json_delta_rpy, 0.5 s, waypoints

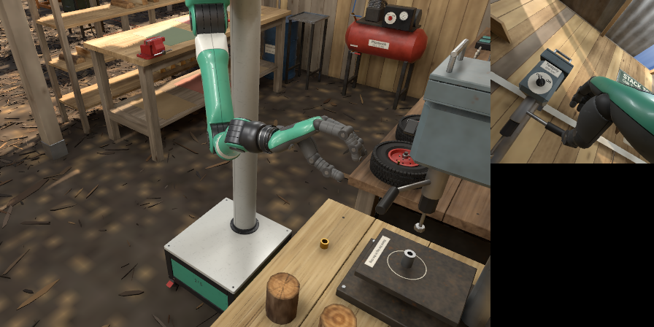R 431 698 429, -1 91 -42, 0 42 91, 60, tips 21 18 153, 30 98 155, 5 98 154. Camera 1102 938 885, -66 -50 -56, -61 79 0

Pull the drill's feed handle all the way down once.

{"done": true}
